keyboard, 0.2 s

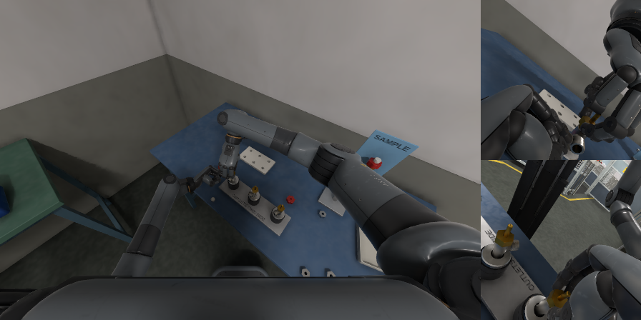R -33 573 383, 1 100 1, -39 1 -92, 19, tips 16 29 123, 25 65 125, 6 65 124, -13 40 66. L -67 611 376, 96 25 -13, -13 0 -99, 0, tips 23 -44 81, 24 -48 124, 6 -44 75, -13 -40 67. Base. Head 0 52. Camera 696, 0 79 62, 100 0 0

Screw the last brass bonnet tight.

R> e23 x17 thumb 0 1 0 index 0 -1 0 middle 0 -1 0 ring 0 0 -1
